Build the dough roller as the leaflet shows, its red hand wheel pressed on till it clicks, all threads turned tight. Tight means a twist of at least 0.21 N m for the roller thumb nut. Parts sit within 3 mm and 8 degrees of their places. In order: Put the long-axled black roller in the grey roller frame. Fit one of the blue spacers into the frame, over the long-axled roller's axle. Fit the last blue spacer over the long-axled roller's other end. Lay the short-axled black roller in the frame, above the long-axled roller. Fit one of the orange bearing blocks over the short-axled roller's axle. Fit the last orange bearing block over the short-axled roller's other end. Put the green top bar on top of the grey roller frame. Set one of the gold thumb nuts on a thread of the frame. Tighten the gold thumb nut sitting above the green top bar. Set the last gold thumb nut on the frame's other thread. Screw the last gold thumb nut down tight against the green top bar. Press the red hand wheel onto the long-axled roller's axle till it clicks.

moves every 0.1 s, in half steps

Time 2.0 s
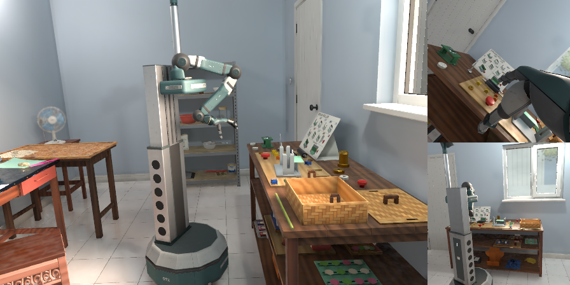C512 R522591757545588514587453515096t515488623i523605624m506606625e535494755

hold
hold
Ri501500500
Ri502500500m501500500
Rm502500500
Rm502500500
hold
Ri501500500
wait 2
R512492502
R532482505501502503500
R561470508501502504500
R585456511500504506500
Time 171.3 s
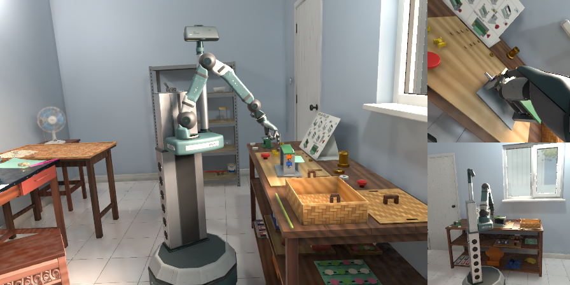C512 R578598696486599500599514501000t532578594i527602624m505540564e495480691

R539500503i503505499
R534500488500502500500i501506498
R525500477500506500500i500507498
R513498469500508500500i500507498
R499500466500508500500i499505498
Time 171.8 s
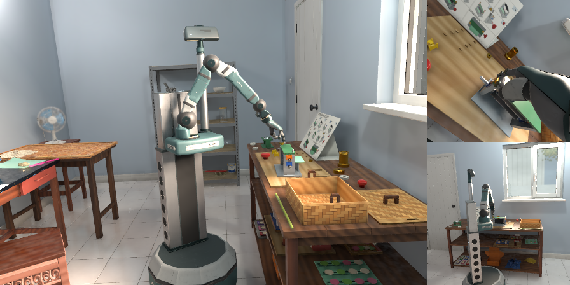C512 R585598694486599500599514499000t532578594i534612621m505540564e500482690

R485498469500506500500i497502499
R474500476500506500500
R476500483i496497501
R486500491i495494503
hold
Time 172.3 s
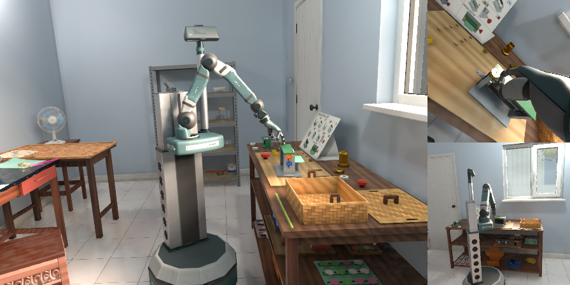C512 R581598688486599501599514495000t532578594i529615619m505540564e497480689

hold
Ri501497501
hold
hold
R488498504
R477498511500498500500
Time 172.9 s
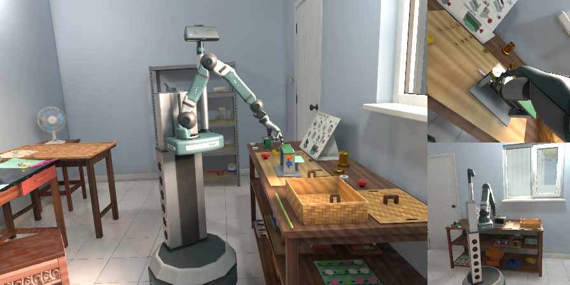C512 R580598689486599501599514495000t532578594i527611621m505540564e496480689

R476498519500496500500i501499500
R484500528500494500500
R496500535500492500500i503499501
R509500535500490500500i504500500
R522500529i505502499
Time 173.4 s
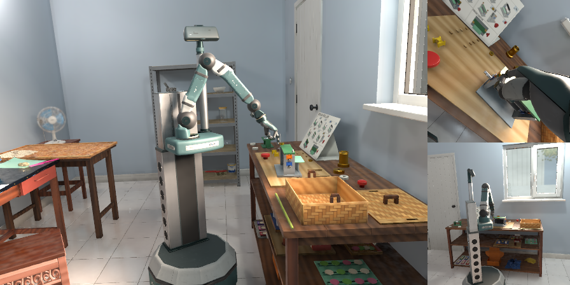C512 R578598695486599500599514500000t532578594i527603624m505540564e494479690

R531500521500494500500i505504499
R535500508501498498500i504505498
R535500495i501507498
R527498482500504500500i501507498
R517498474500506500500i501508497
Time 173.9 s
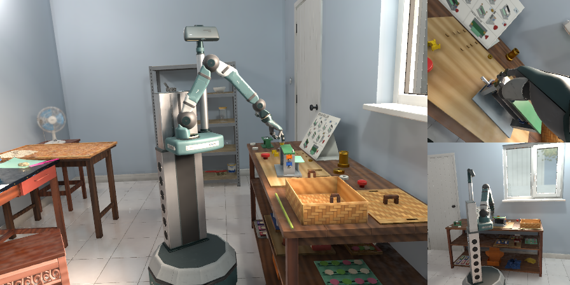C512 R585598695486599500599514500000t532578594i533610621m505540564e499481691

R504500470500508500500i499505498
R493500472501506498500i499504498
R481498476500506500500i496500500
R472498482500504500500i497498501
R466500495i497497502
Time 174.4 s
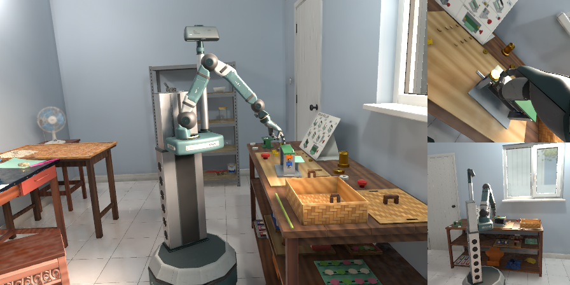C512 R581598689486599501599514495000t532578594i529616619m505540564e497481689

R466500505500498500500i499496502
R473500518500496500500i500493503
R482500528500492500500i501491503
R496502535499490502500i502493502
R510502537499490502500
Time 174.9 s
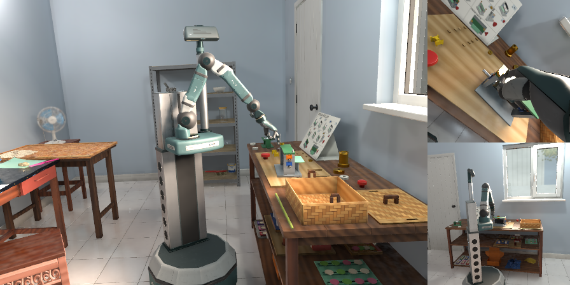C512 R577598693486599500599514499000t532578594i525605623m505540564e494479690

R523500531i504500500
R531500521500496500500i504504499
R535498508i504505499
R535498495501500498500
R531500483501504498500
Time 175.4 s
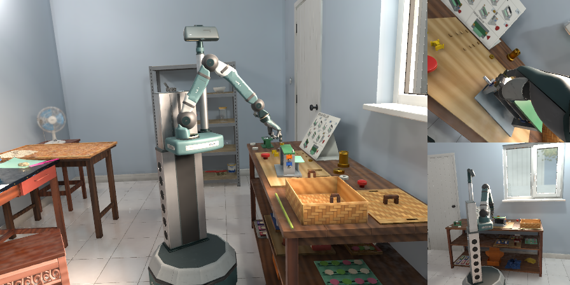C512 R584598696486599499599514502000t532578594i532599624m505540564e498481691

R524500472501506498500i501509497
R516498465501508498500i497510497
R505498466500508500500i496508497
R501494473500506500500
R501488479500504500500i497502499
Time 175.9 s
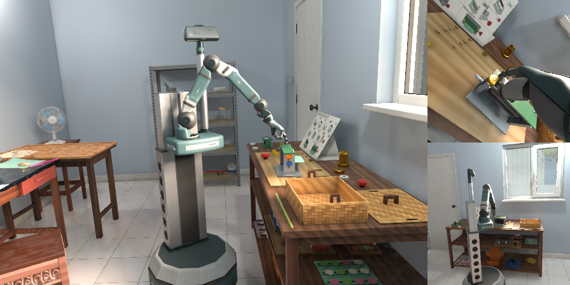C512 R586597689486599500599514496000t532578594i530614620m505540564e500482689

R502472488i498498501
R503462497498498499500i499496502
R507466505493488495500
R512478513488478492500
R519492519485470488500
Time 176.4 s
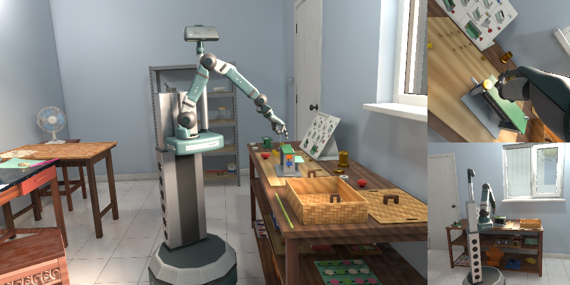C512 R589590690491599493599510506000t532578594i528610622m505540564e496480689

R520498522481466487500
R520502522481466487500
R520502522480466485500
R520502522480466485500
R518502521481470487500
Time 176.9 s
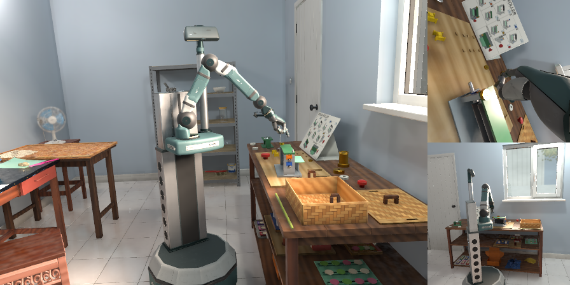C512 R595590695508597475593501536000t532578594i528610622m505540564e498481692

R513502517486478491500
R509500511492486493500
R502500505495492496500
hold
R499500502
hold
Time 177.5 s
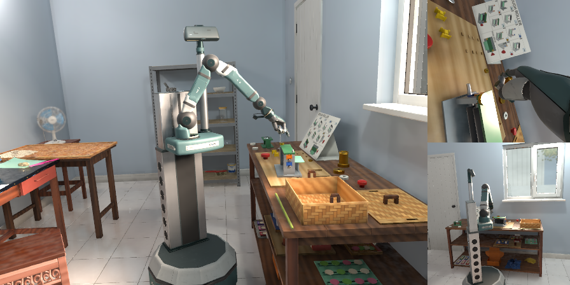C512 R597590697515594470589500545000t532578594i528610622m505540564e499481693

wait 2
Rt500498503m500500501
Rt499485516i499499501m500499513
Rt494453531i497498502m500510540
Rt488426527i496497502m500541556
Rt486429513i496496502m502564545
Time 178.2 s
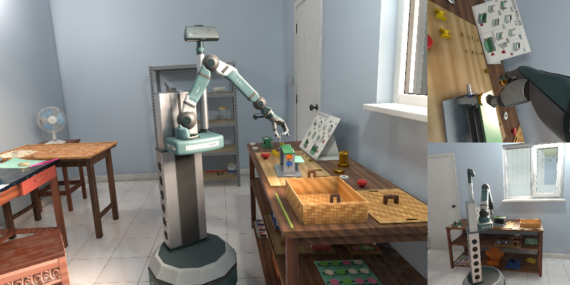C512 R597590697514594471589500545046t525523627i525608624m506561615e499481693

Rt488452499m501556521
Rt493476496m500531503
Rm500511499
hold
R498502499t499512501i500492501m500491500
